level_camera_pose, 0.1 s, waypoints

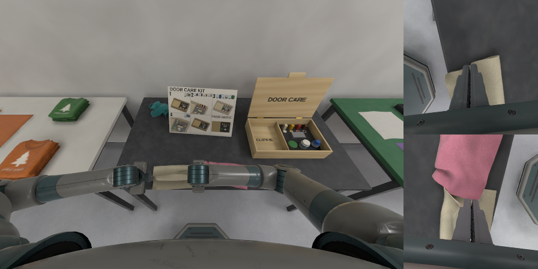R -12 716 281, 0 94 34, 0 34 -94, 3. L -264 725 278, -1 94 34, 0 -34 94, 2. Base. Head 0 52. Camera 771, 0 79 61, 100 0 0
R497679320500594534500534406003 L434681319499594534500466594002 B500500500 E500500

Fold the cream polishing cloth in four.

R498680317499580559500559420003 L435682317500578562500438578003 E501500
